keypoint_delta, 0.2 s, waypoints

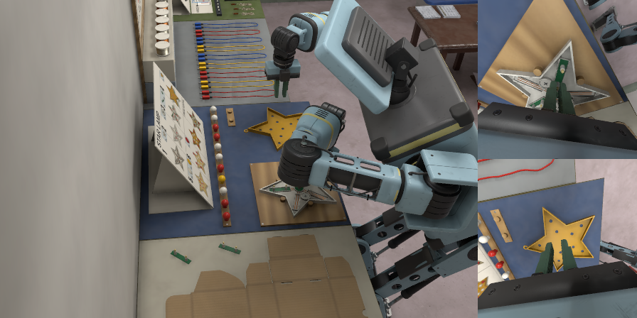R 159 1102 1567, -1 100 0, 99 1 17, 16. L 239 1182 1243, -21 96 -19, 67 0 -74, 6. Base. Camera 1222, 1 67 74, 100 -1 0

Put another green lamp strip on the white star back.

R500500500 L494501495506504513514504504 B500500500
